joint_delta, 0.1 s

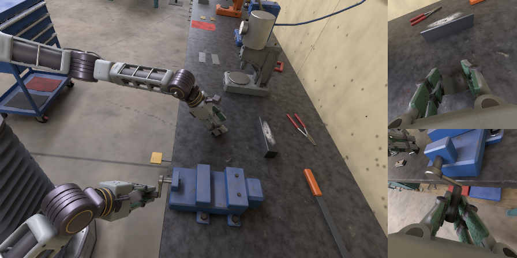R joints 41 32 -49 107 -133 64 64, 625 -3 14, 49 52 -70, 1 -81 -59, 17. L joints 56 31 -43 70 -145 61 24, 857 293 39, 70 0 -71, -1 -100 -1, 50. Torso joints 297. Camera 703 -271 599, 7 68 -73, 99 4 13

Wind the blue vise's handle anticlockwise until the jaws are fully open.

R527530522528541530505495 L499502501502501500500490
